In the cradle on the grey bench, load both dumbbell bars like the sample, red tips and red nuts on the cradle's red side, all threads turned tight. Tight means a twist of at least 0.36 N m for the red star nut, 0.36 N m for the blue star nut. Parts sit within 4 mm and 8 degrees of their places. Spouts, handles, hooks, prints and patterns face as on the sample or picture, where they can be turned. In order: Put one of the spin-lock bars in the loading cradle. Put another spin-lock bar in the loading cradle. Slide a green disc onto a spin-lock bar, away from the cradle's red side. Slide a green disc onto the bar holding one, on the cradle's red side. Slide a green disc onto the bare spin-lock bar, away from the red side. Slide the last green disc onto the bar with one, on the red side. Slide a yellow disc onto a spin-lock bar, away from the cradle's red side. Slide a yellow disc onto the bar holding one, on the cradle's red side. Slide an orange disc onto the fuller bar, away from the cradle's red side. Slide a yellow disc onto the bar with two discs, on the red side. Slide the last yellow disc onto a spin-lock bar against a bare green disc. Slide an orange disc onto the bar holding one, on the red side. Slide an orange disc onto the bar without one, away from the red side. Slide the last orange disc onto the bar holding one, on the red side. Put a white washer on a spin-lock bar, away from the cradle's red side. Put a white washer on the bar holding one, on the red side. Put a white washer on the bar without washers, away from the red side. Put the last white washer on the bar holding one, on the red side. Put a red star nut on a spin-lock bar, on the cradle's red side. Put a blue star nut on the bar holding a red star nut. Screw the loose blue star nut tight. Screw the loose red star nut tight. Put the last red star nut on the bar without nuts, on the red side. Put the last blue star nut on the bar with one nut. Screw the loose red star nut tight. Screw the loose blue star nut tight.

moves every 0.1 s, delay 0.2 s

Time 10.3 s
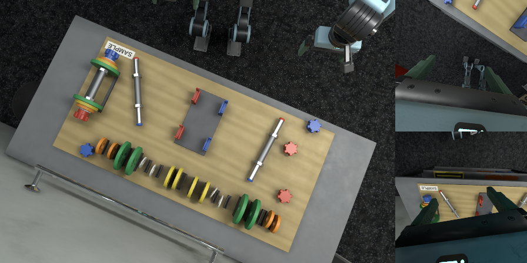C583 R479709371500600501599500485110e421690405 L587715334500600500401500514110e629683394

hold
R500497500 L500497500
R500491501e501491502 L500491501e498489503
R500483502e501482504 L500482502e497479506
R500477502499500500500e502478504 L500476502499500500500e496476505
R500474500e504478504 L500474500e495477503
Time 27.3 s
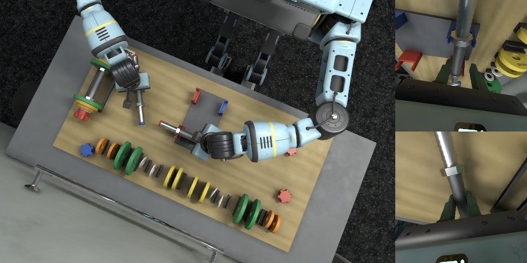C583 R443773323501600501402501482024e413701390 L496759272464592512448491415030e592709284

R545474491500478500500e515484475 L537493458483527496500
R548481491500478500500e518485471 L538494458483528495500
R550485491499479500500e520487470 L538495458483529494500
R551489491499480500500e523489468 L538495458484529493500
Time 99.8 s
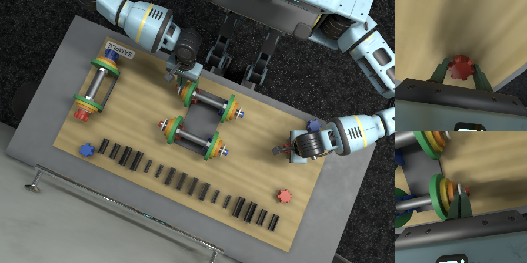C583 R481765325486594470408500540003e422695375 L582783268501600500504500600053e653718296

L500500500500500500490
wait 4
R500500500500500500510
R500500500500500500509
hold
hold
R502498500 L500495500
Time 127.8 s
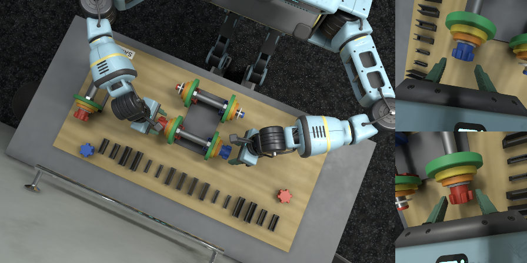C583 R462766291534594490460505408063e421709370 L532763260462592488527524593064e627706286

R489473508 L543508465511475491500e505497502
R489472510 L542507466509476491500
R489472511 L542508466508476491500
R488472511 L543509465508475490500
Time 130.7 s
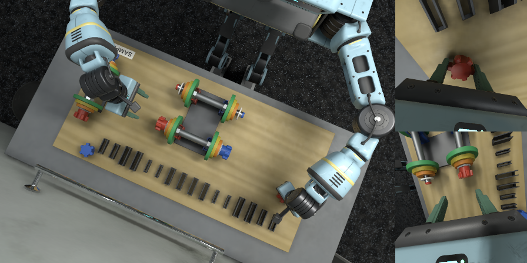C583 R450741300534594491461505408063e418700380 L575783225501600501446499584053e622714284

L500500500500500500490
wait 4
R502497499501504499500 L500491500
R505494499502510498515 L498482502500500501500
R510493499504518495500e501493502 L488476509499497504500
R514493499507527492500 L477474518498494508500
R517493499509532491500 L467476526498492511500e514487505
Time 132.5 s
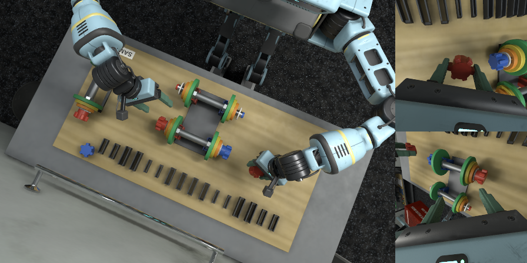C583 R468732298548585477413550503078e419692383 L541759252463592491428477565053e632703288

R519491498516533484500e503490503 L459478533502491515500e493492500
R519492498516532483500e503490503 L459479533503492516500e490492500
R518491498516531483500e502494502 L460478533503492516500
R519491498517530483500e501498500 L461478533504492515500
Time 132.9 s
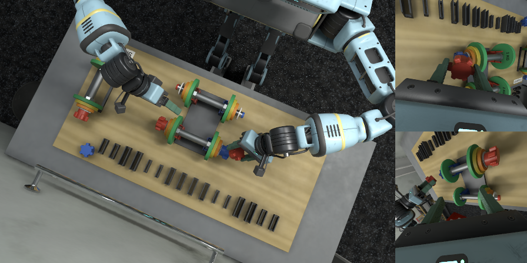C583 R477729297554579471441560555078e420687385 L523749266444582486427459555053e629699288

R519492497517529482500e501498500 L461478533504492515500
R519495497516526483500e501501497 L462479531504493515500
R518498496514522486500e502501495 L465481529504494514500
R515504495508513491500e503500493 L473487521503496510500
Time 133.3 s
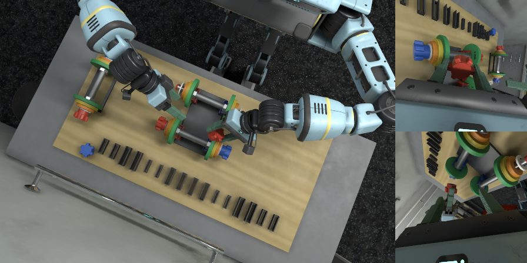C583 R485725296559573466489550586078e421687384 L505740281429568482433440544053e620695287

R511507495 L482493512502498507500
R505506497 L491497504
L498500501501499501500
R500500500
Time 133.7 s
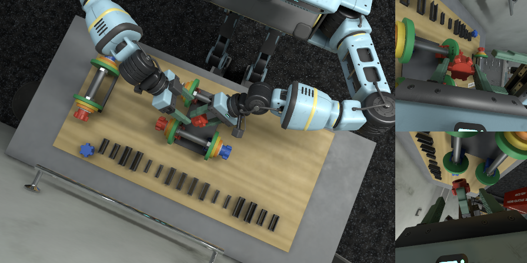C583 R491727294561570463508540591078e422687382 L494735289421558481440430538053e613696286

hold
hold
R501502499501500500500
R504505497
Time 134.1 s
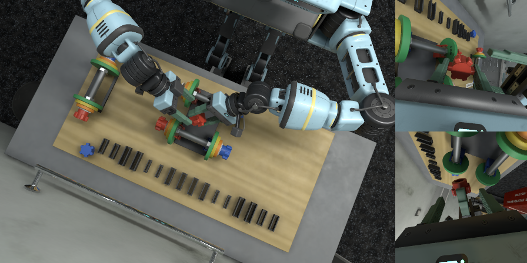C583 R491727294561570463508541591078e422687382 L494735289421558481440430537053e613697286

R509511495
R512515492
R514517491
R514516491
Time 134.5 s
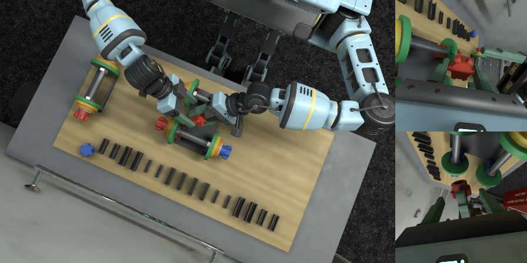C583 R495731292561571464508540591078e423687378 L494735288421558481439430537053e613697286

R510512494
R506507496
R503503499
R501501500
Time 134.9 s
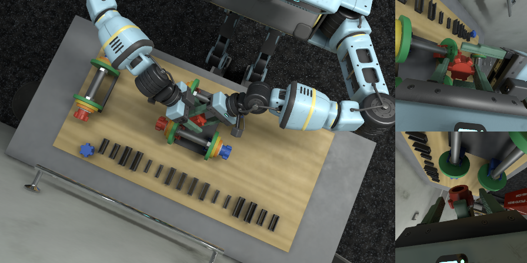C583 R499737289561571464508540591078e426688374 L494735288421558481439430537053e613697286

hold
R500500500500499500460
R500500500500499500460
R500500500500500500460
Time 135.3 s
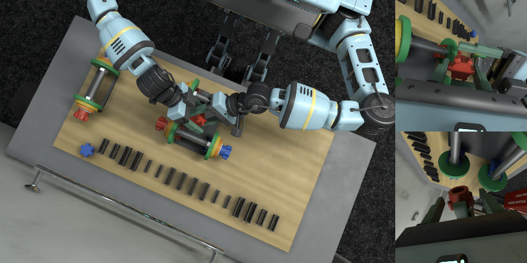C583 R500737289561571464507540591069e426689373 L494735289421558481439430537053e614697286

R500499500500500500460
R500499500500500500490
R500500500500500500490
R500500500500500500490
hold
hold
hold
hold
L500500500500500500519
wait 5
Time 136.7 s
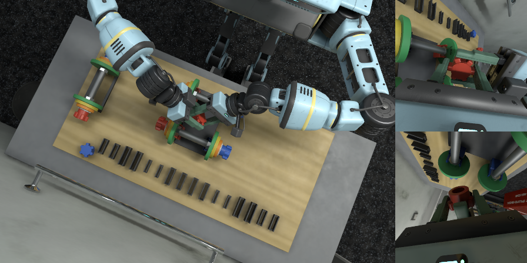C583 R500737289561571465507540591051e426689373 L494735288421558481440430537053e614697286

hold
hold
R496502501499499501500 L503498501
R490506501497497503500 L509493502
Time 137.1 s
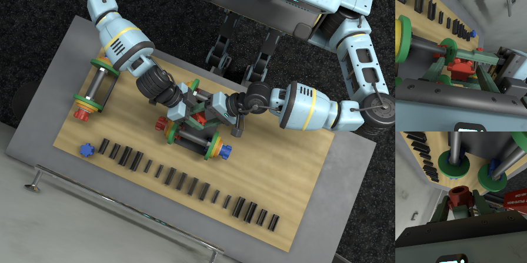C583 R500737289561571465507540592051e426689373 L494735288421558481440430537072e614697286

R485510507492491510500 L519489502
R481512515486482519500 L530486500
R479513521482475524500 L538488495
R478514524481471527500 L544494486e546503512
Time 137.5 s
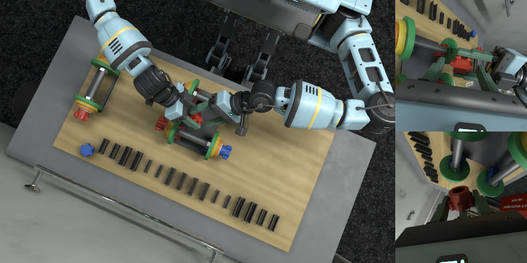C583 R495740291557574464492548587051e423690377 L500732289421558481439430537072e622695287

R477515524482469528500 L546499480e549507515
R477514524484468528500 L546500479
R477514524486467528500 L545501480
R477514524488467528500e491508516 L544500480
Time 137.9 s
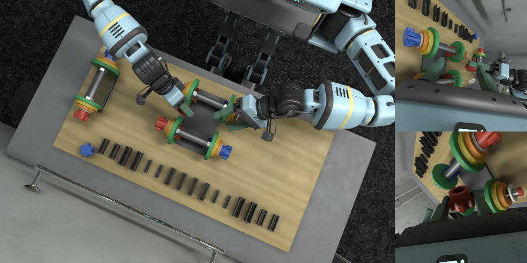C583 R485747301541583464437555555051e418691385 L520729283421558481440430537072e643699294

R477514524491467527500 L537500484
R477514524492466527500 L525500489
R477514523494464527500 L514501493
R479515523496464527500e494510512
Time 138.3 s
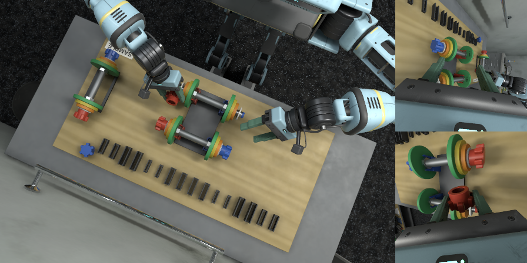C583 R474753312523590464404527504051e414694393 L538729275421558481440429537072e657705301

R484517522498464527500e495509508
R489519520500463527500
R494522517502464526500
R501526514504465525500
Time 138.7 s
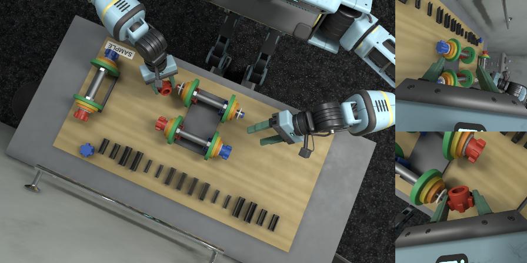C583 R466760322505594466414486450051e412697396 L540729274421558481440430537072e658706302

R505524510505471520500e507496479
R506518506504480513500e507495482
R504510503502490507500
R502504501501497503500
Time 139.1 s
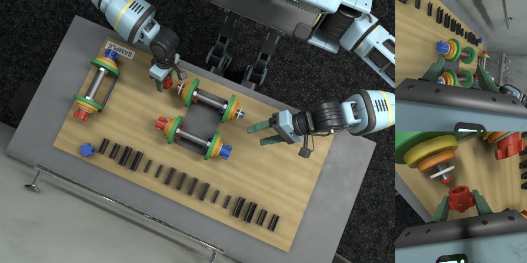C583 R467771327489595469456468416051e415696389 L540729274421558481440430537072e658706302

hold
hold
hold
hold
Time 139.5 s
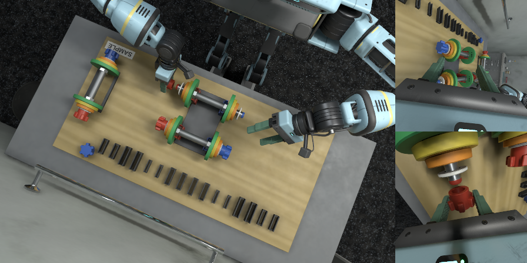C583 R467773328486594470462467414051e416696387 L540729274421558481440430537072e658706302

R505499498
R510499497499500499500
R511500496
R510500496
R507499496
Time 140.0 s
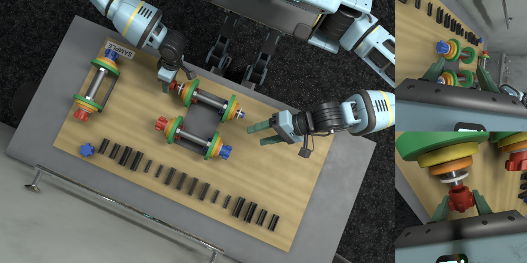C583 R471773327487594469462467414051e417696384 L540729274421558481440430537072e658706302

R506499497501499500500
R504500499504499498500
R503500500509500496500
R503501501517500492500
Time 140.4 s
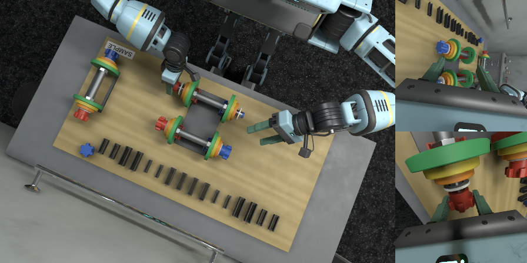C583 R473773326488595472462469413051e418695381 L540729274421558481440430537072e658706302

R503501502524500489500
R504501503526500489500
R504500502523500489500e507504484
R504500501514500493500e506502488
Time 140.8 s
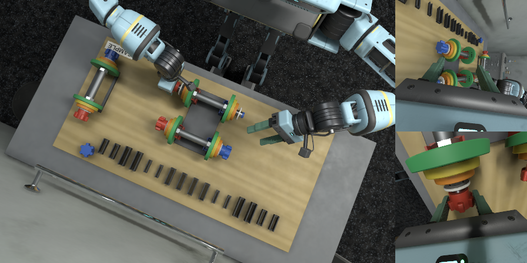C583 R473773327502600504460505408051e420697377 L540729274421558481440430537072e658706302

Re502503495
hold
hold
R503500499500500500517
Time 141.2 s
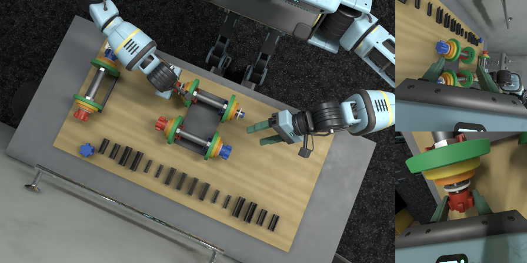C583 R474773327508598517461518410051e421698374 L540729274421558481440430537072e658706302

hold
hold
hold
R499499501
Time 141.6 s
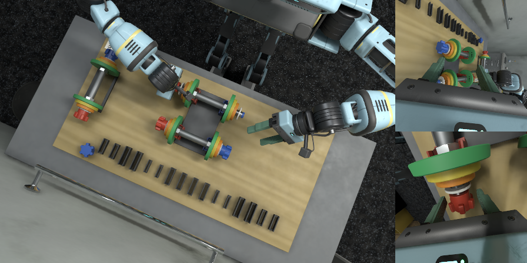C583 R475772327507598517461518410068e422698374 L540729274421558481440430537072e658706302

R499493499
R498484497500501500500
R492475492499504501500
R484470486497509503506
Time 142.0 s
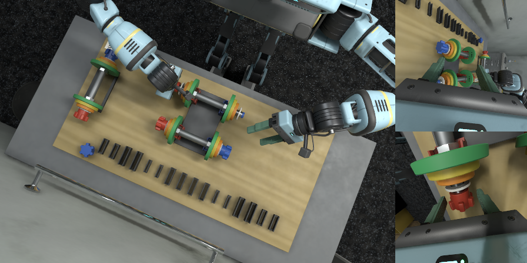C583 R474769326508598517460518410068e421697374 L540729274421558481440430537072e658706302

R473472479495517506500e501484509
R463479474494524507500e502486507
R458486471493528508500
R457492470492528507500
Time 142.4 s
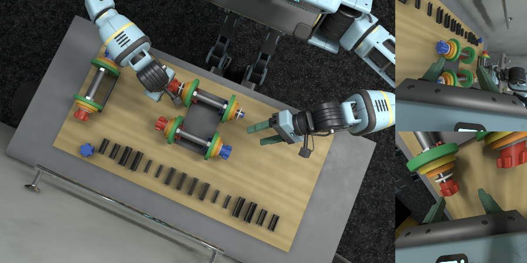C583 R463758317503600509438509422074e422691378 L540729274421558481440430537072e658706302

R456498469490528506500
R456505469490528506500
R457510469489527505500e501504495
R457512469488527504500e501505494
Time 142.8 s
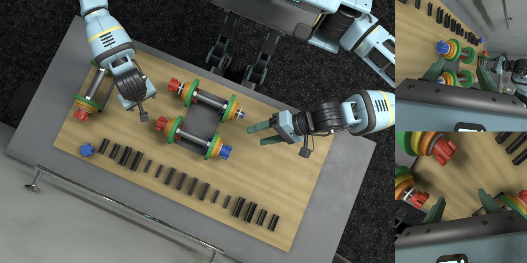C583 R444757304494600496411493455074e422692378 L540729274421558481440430537072e658706302

R457513470488527503500
R458514470488526502500
R458514470487525501500
R458514470486525500500
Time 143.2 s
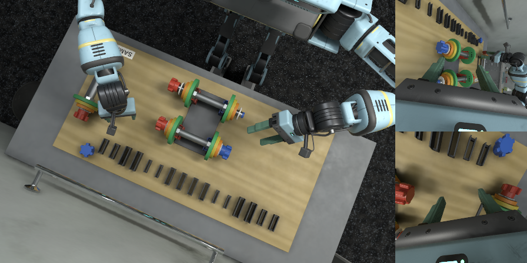C583 R425762290486598483401485497074e422695375 L540729274421558481440430537072e658706302

R458514469486526499500
R459513469486525499500
R460513470485524498500
R464513473486521498500
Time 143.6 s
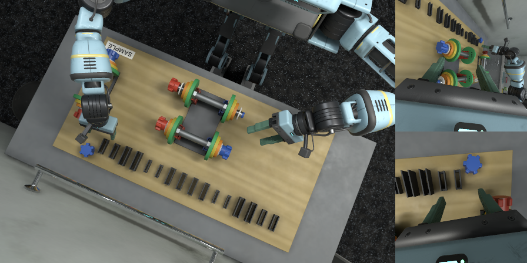C583 R406768277478593471408490538074e424703368 L540729274421558481440430537072e658706302

R474512481490514499500
R486511488494507499500
R495506494497503499500
R499503498499501500500
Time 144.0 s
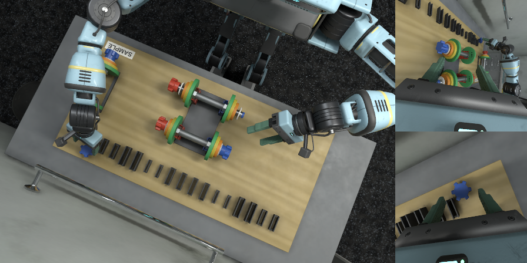C583 R394773268473589463419499559074e427710362 L540729274421558481440430537072e658706302

hold
hold
R500504499
R499509498
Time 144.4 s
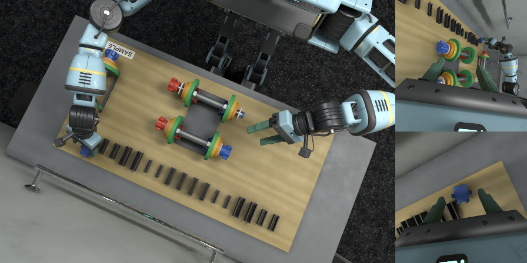C583 R394774268472589463420500560074e427711362 L540729274421558481440430537072e658706302

R498513497500500499500
R497515497
R497516497
R497515496
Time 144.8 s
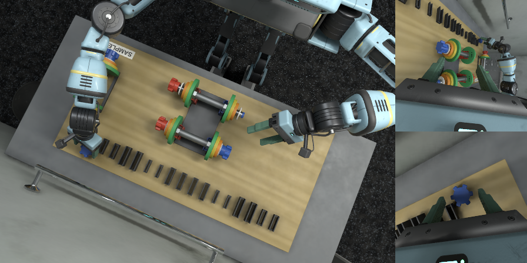C583 R393779266473589463420501560074e428715360 L540729274421558481440430537072e658706302

R498512496
R499508498
R499504499
hold
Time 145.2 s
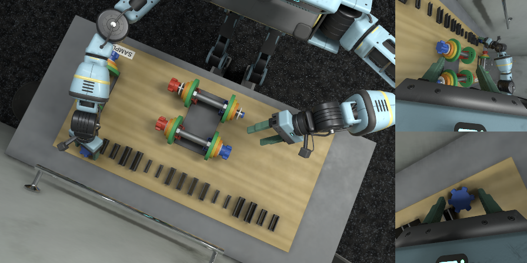C583 R392784265473589463420501560074e431719357 L540729274421558481440430537072e658706302

R500500500
R501500500500499500460
R500500500500500500460
R500500500500500500460
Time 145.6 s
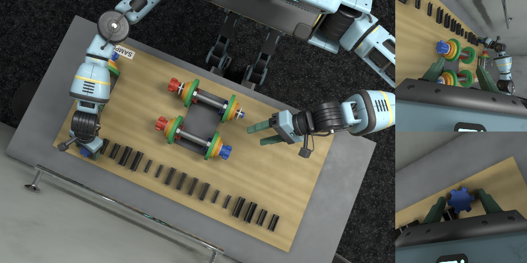C583 R392784265473589463420501559071e431719357 L540729274421558481440430537072e658706302

R500500500500500500460
R500500500500500500490
R500500500500500500490
R500500500500500500490
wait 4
R501493502 L499498500501500500500
R504485504e494485507 L497496501504498500506
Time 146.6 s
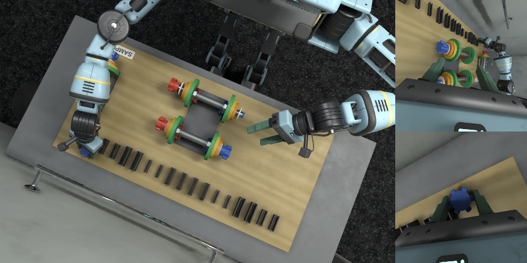C583 R392784265473589463420501560053e431719357 L540729274421558481440430537072e658706302

R514478506498499498500e488477515 L493496503509496501500
R526475508497498496500e485473522 L489497505515494501500
R537477509495497494500 L486497506520491501500
R545480509494497492500 L484496506522489501500
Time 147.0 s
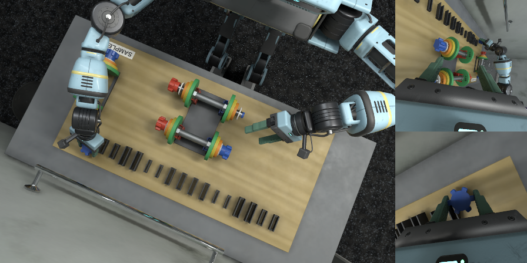C583 R398776268476589460419504558053e426710363 L537728275421560485439425524078e655704300

R549483509494496491500 L482497507524489500500e481489491
R549481508494496492500 L482496507524489499500e481487492
R549481509494496492500 L482497507524488499500
R550480509494496491500e494489517 L482497507524488499500
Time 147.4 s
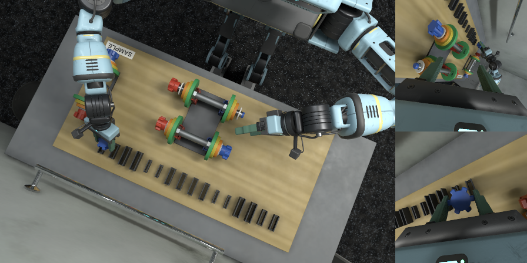C583 R419768272489587451417519553053e420703373 L529726278423563494438423485078e647699296

R550481509494496491500e496489514 L482497507524488498500
R550481509494496491500e497490512 L482496507524487497500
R550480509493496491500 L482496507524487496500
R549481509493495491500 L482497507523487496500
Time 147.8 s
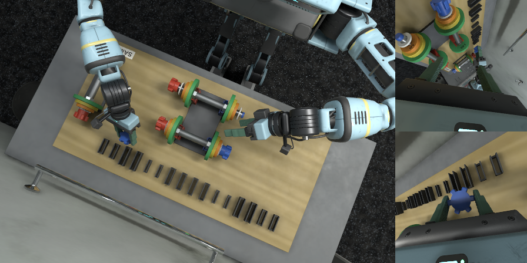C583 R441759276503582443418535546053e418698380 L521725281425566503443438447078e638695292

R549481509494495491500 L482497507523487495500
R549481509495496491500e501493503 L483496507523487494500e477489497
R549480509494496491500e502492501 L483496507521487494500e479488499
R550480510494496491500e502494500 L483498506519487495500e480491499
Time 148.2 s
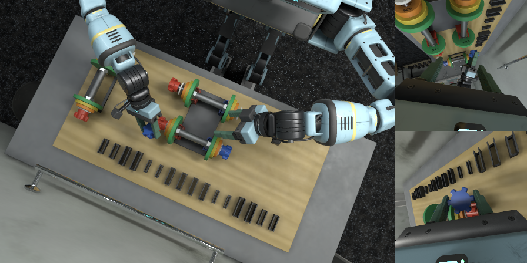C583 R462750280517575436421549537053e418696383 L513723284429569513452466419078e628691290

R549481510494496492500e502496498 L484503506515491496500
R548481510494495492500e504496495 L486507505509495497500
R546481509495495491500e504496494 L490507503504497499500
R543483508495496492500e505497492 L494506502501499500500
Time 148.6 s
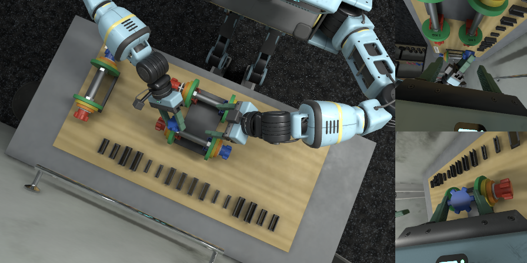C583 R484742285530566431427562527053e419693382 L506724287431570519463489408078e620688289

R532489505496497494500e505498492 L497503501
R520494502498498496500e503500494
R509498500
R503500500499500500500
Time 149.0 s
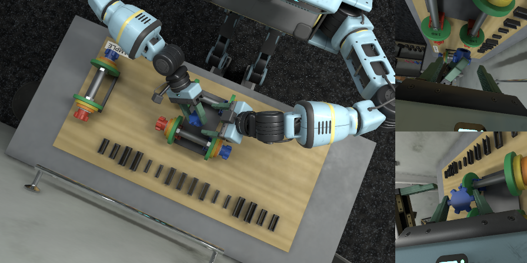C583 R498736287540559430432570520053e421692378 L504726287431570519464490407078e618689289

hold
hold
hold
hold
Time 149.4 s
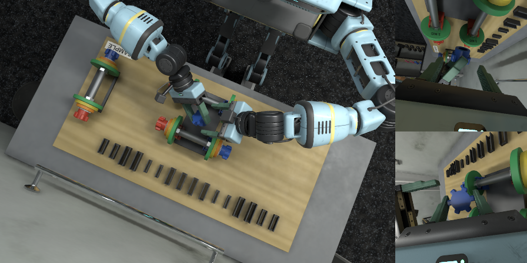C583 R499736287540558429432570520053e421693378 L504726287431570519464490407078e618689289

L499501501
L497504502
L491510503
L485515504
L483517504499500501500
L484516504
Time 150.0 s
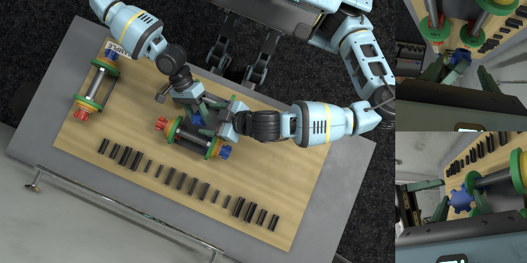C583 R499736287539558429432570520053e421693378 L500730289431570519464490407078e615690288

L489512503500500500500
L493507502
L497503501
hold
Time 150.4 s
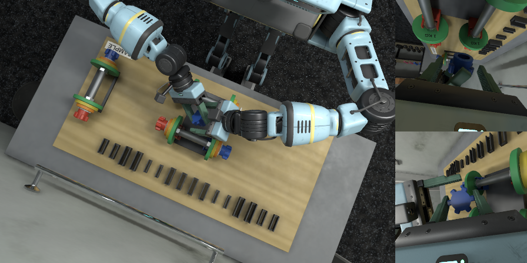C583 R499736287539558429432570520053e421693378 L495735290431570519464489407078e610691287

hold
L500500501500500500460
L500500501500500500460
L500500500500500500460
